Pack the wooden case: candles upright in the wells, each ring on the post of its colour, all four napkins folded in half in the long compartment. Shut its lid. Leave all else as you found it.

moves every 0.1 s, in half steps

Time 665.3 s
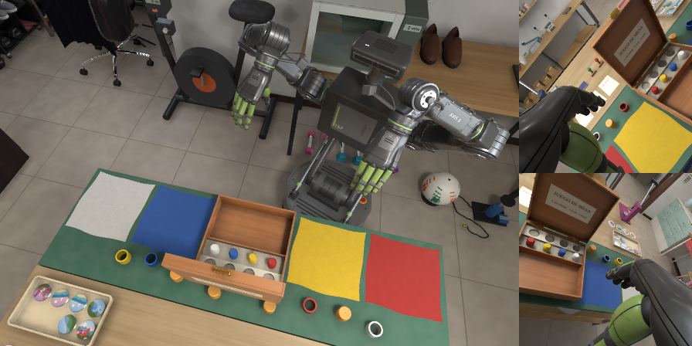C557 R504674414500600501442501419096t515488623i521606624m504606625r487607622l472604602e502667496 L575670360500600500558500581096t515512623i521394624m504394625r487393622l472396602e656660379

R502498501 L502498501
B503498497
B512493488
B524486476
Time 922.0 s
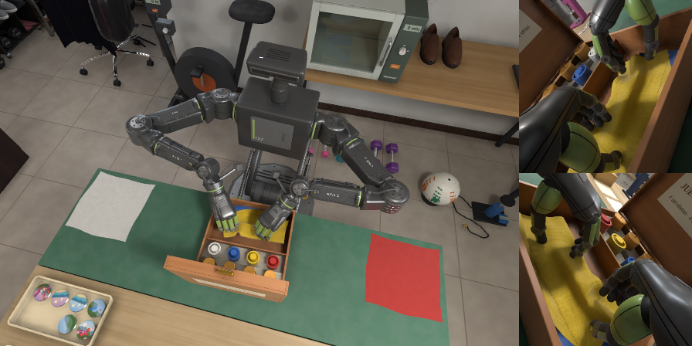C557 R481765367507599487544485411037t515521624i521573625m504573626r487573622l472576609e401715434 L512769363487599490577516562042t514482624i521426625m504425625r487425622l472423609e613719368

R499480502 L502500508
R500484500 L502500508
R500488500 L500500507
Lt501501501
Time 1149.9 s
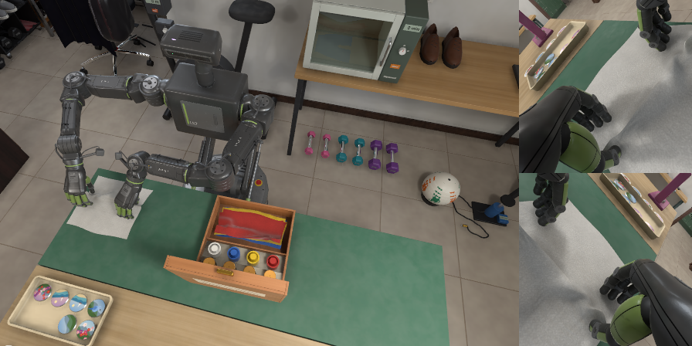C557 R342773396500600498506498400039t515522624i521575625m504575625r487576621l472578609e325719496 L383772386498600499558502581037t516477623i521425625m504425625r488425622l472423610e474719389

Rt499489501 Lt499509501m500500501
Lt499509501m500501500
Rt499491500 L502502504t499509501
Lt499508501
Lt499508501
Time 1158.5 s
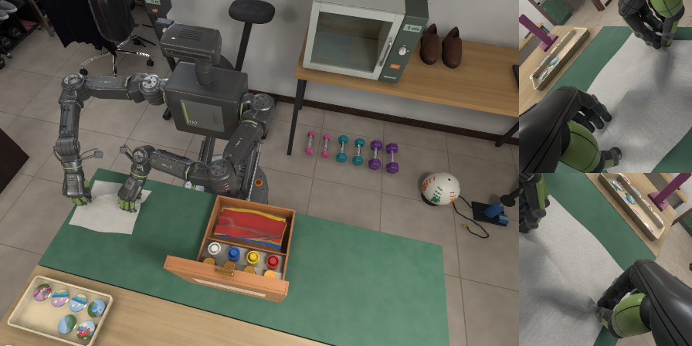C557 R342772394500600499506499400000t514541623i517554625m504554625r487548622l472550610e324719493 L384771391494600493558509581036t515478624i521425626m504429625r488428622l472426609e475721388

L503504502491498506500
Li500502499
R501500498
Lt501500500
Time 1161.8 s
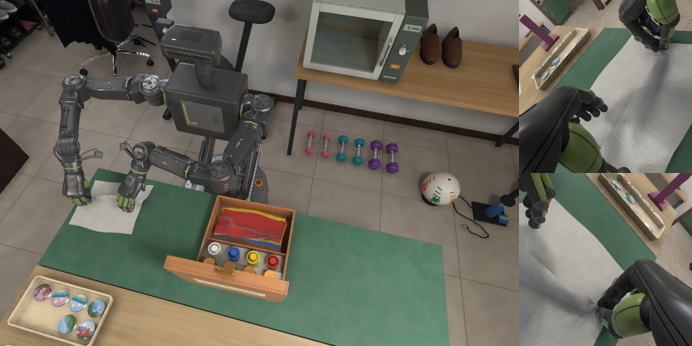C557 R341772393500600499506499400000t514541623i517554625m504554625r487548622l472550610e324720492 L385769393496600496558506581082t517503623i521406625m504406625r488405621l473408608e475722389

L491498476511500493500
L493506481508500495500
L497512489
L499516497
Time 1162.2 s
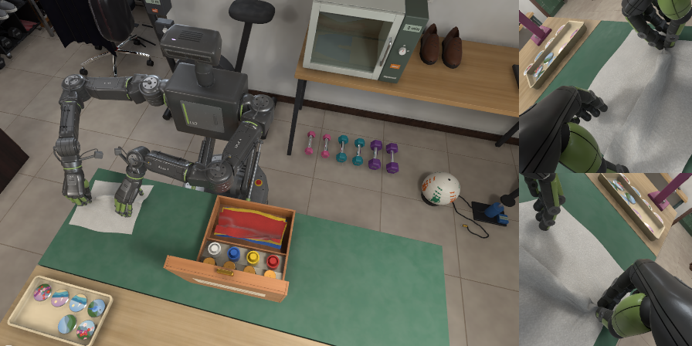C557 R341772393500600499506499400000t514541623i517554625m504554625r487548622l472550610e324720492 L383771389499600501558500581080t515501624i521406625m504406625r488405621l473408608e474723389

L502516501
L502510501
hold
hold
L503502502t500490500i500511500m500510500r500510500l499510501
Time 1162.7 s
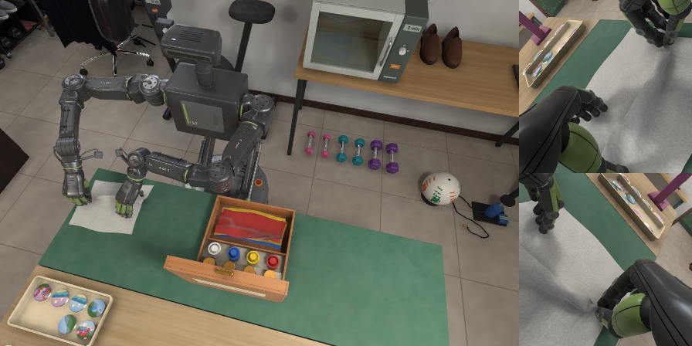C557 R341772393500600499506499400000t514541623i517554625m504554625r487548622l472550610e324720492 L383772390499600500558500581080t515501624i521406625m504406625r488405621l473408608e474724389

L504502505t500487500i500513500m500513500r500512500l499513501
L504502505t500487500i500513500r500512500
L503502507t500487500i500512500m500512500r500512500
L503502507t500488500i500505500m500512500r500510500l500504500
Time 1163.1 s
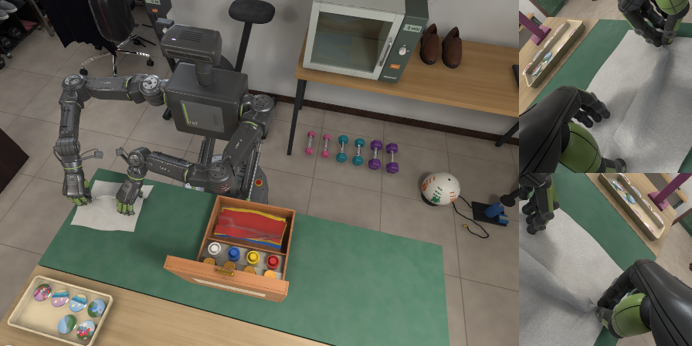C557 R342772393500600499506499400000t514541623i517554625m504554625r487548622l472550610e324720492 L384772390499600500558500581057t515491624i521421625m504417625r488420622l472421609e474724389

L503502507t500488500i500505500m500510500r500505500l500504500
L503502507i500505500m500505500r500503500
L503502507t501500500m500502500
L503502507t501494499m500502500r500505500l500504500
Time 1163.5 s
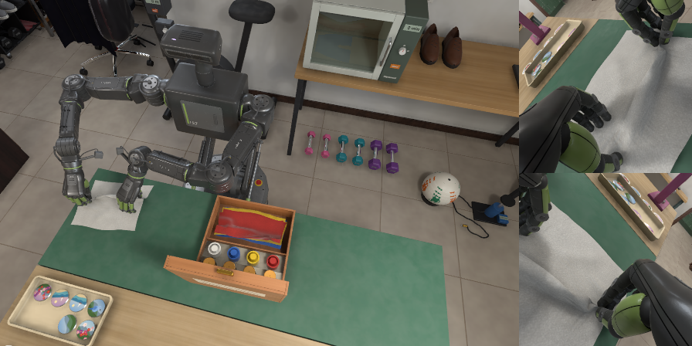C557 R342772393500600499506499400000t514541623i517554625m504554625r487548622l472550610e324720492 L384772392499600500558500581043t514484624i521424626m504427625r488426622l472425609e473724389

L505504508t502481496i500511498m500506499r500505500l500505500
L504504509t503468492i500518496m500509498r500505500
L504502509t503472492i499519496m500509498r500504500l500504500
L504500509t501487497m500507499r500506500l500505500
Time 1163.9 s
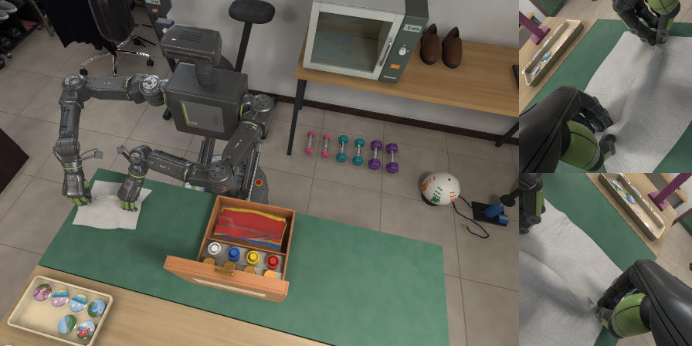C557 R341772393500600499506499400000t514541623i517554625m504554625r487548622l472550610e324720492 L384773393499600500558500581004t517457618i521440622m504435623r488432622l472430609e473724390

L503498507t500503502i500502500m500505500r500507500l500507500
L503498507t499508504i500500501m500503501r500507500l500507500
L503498507t499510504i500499502r500505500l500506500
Lt499508503i500499502m500501501r500504500l500504500
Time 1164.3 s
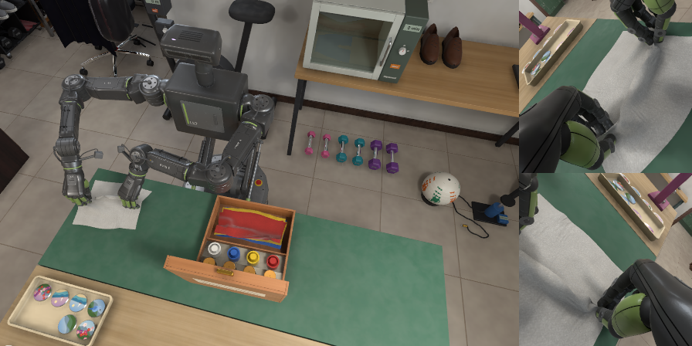C557 R341772393500600499506499400000t514541623i517554625m504554625r487548622l472550610e324720492 L384772394499600500558500582007t516462621i520441624m504440624r488440622l472439609e473724390

Lt499514503i501490502m500491501r500492500l500493500
Lt499514502i501485501m500485501r500490500l500489500
Li501483501m500483501
Lt500508501i501486501m499488501r500492500l501492500
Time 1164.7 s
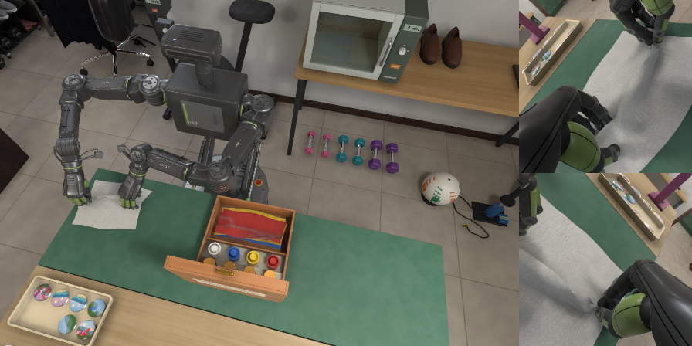C557 R341772393500600499506499400000t514541623i517554625m504554625r487548622l472550610e324720492 L384772395499600500558500581031t515475624i521430625m504428625r488432622l472430609e473724390

L503502499t500506501m499492501
Lt500505500i500494500
R502498501 L502498501t501505500m500498500
Li500499500m500499500
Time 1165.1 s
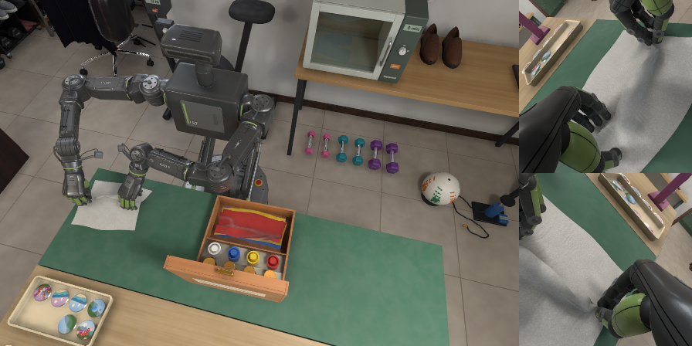C557 R341772394500600499506499400000t514541623i517554625m504554625r487548622l472550610e324720493 L384772395499600500558500581043t515480624i521421625m504422625r488427622l473425609e473724390

Lt500501500i500504500m500501500
Rl500499500 Lt500498500i500506500m500504500
Lt500497500i500505500m500505500
hold
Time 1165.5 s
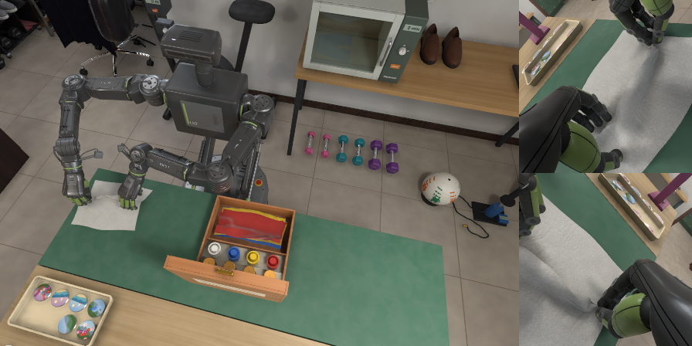C557 R341772394500600499506499400000t514541623i517554625m504554625r487548622l472550610e324720493 L384772395499600500558500581040t515480624i521426625m504425625r488427622l473425609e473724390

Lm500504500
Lt500504500i500496500m500496500r500495500l500494500
L501498498508500495500t500516500i499484500m500485500r500487500l500487500
L501496498516502489500t500519500r500487500
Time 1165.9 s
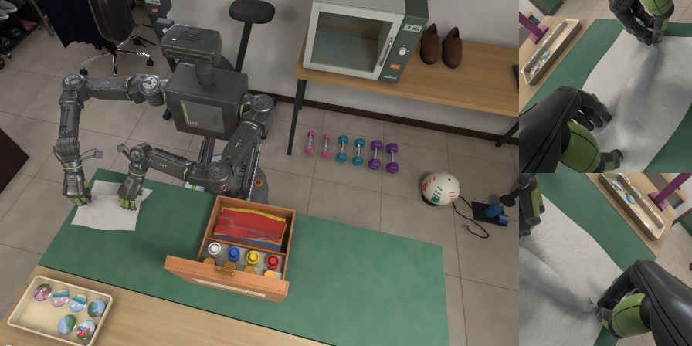C557 R341772394500600499506499400000t514541623i517554625m504554625r487548622l472549610e324720493 L384772395501600503558497581046t515484624i521423625m504423625r488421622l473419610e473724390

L500494496521502485500t500512500i500485500m500488500r500491500
Rm501490496 L500494496523500481500t500502500i500489499m500492500l500498500e479482511
L500494496522500483500l500498500e479474511
L502494497520500486500i500491499
